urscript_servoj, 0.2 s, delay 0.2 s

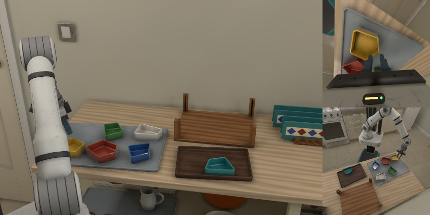R joints -64 37 95 -21 50 100, 365 489 91, 25 -11 -96, 38 93 -1, 22. Torso joints 435. Camera -283 -778 888, 60 66 -46, 73 -68 -1
servoj([-1.1188, 0.6406, 1.6554, -0.3639, 0.8720, 1.7420])
rq_move(205)
set_torso([0.435])

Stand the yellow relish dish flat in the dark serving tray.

servoj([-1.1394, 0.6773, 1.6255, -0.3614, 0.8645, 1.7512])
